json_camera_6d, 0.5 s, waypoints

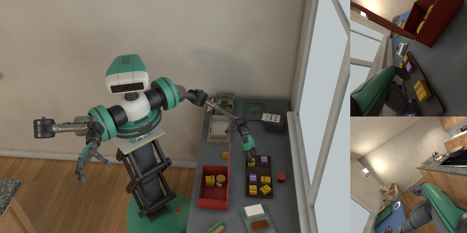R -305 215 1324, 59 69 -42, -80 41 -44, 96, tips 15 -12 123, 21 106 124, 4 106 125, -13 107 122, -28 104 102. L 457 241 2053, 49 75 45, 19 -60 78, 65, tips 15 -7 124, 24 -87 125, 7 -87 125, -10 -40 66, -22 -39 60. Base. Camera 1607, -10 -76 -64
{"right": {"position": [-0.305, 0.215, 1.324], "rotation": [0.130, -0.597, -0.792, -0.797, 0.412, -0.442], "gripper": 0.096, "thumb": [0.015, -0.012, 0.123], "index": [0.021, 0.106, 0.124], "middle": [0.004, 0.106, 0.125], "ring": [-0.013, 0.107, 0.122], "little": [-0.028, 0.104, 0.102]}, "left": {"position": [0.457, 0.241, 2.053], "rotation": [-0.852, 0.297, 0.431, 0.187, -0.597, 0.781], "gripper": 0.065, "thumb": [0.015, -0.007, 0.124], "index": [0.024, -0.087, 0.125], "middle": [0.007, -0.087, 0.125], "ring": [-0.010, -0.040, 0.066], "little": [-0.022, -0.039, 0.060]}, "base": [0.000, 0.000, 0.000]}

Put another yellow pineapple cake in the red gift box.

{"right": {"position": [-0.305, 0.215, 1.324], "rotation": [0.130, -0.597, -0.792, -0.797, 0.412, -0.442], "gripper": 0.096, "thumb": [0.015, -0.012, 0.123], "index": [0.021, 0.106, 0.124], "middle": [0.004, 0.106, 0.125], "ring": [-0.013, 0.107, 0.122], "little": [-0.028, 0.104, 0.102]}, "left": {"position": [0.460, 0.273, 2.081], "rotation": [-0.855, 0.311, 0.415, 0.164, -0.597, 0.785], "gripper": 0.042, "thumb": [0.015, -0.017, 0.124], "index": [0.024, -0.076, 0.125], "middle": [0.007, -0.077, 0.125], "ring": [-0.010, -0.040, 0.066], "little": [-0.021, -0.040, 0.059]}, "base": [0.000, 0.000, 0.000]}
